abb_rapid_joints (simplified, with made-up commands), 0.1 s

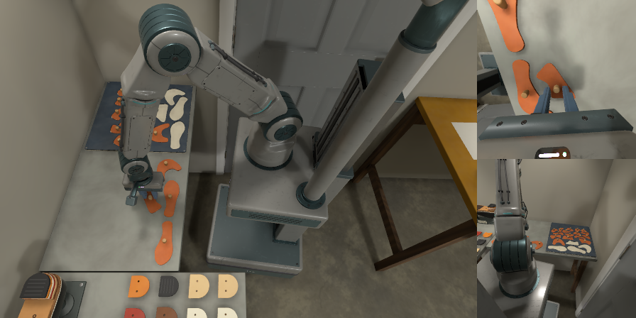R joints -23 39 2 124 -4 17 -68, 429 167 826, 0 0 -100, 99 11 0, 24. Torso joints 552. Base. Camera 159 539 1687, -1 -55 -84, -99 -11 8
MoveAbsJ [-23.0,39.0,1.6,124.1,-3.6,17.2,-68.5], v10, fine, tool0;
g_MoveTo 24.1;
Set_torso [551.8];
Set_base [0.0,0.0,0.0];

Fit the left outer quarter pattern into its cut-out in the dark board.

g_MoveTo 0.2;
